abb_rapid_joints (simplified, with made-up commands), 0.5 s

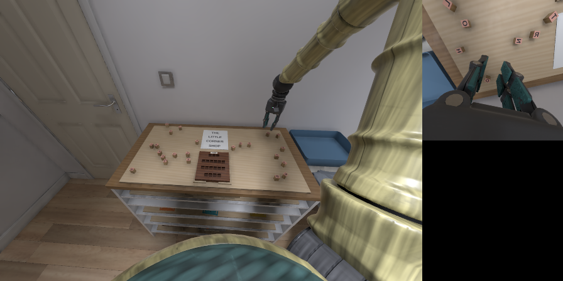R joints 156 24 -24 106 -15 -43 37, 615 -584 164, -1 1 -100, 85 52 0, 30. Torso joints 624. Head -22 41. Camera 129 -32 620, 70 -28 -66, -37 -93 0
MoveAbsJ [155.8,24.3,-24.0,105.9,-14.9,-43.1,37.5], v10, fine, tool0;
g_MoveTo 30.0;
Set_torso [623.6];
Set_head [-22.0,41.1];

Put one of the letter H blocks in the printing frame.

MoveAbsJ [156.6,33.1,-26.7,107.9,-25.9,-38.6,19.4], v200, fine, tool0;
Set_head [-21.8,41.1];
